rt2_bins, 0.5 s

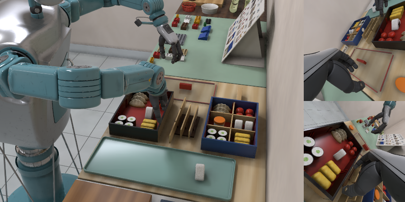R 513 -89 881, 15 -7 -99, 16 99 -4, 39, tips 15 10 125, 15 83 125, 6 44 74. L 529 259 911, 0 0 -100, -77 64 0, 40, tips 15 -20 124, 21 -74 125, 4 -74 125. Base. Camera 550 -1079 1590, -6 83 -55, 100 6 -1

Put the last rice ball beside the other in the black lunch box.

0 178 42 126 132 127 139 152 128 128 128 128 128 128 128 128 128 128 128 128 128 128 128 149 128 128 128 128 128 128 128 128 128 128 128 128
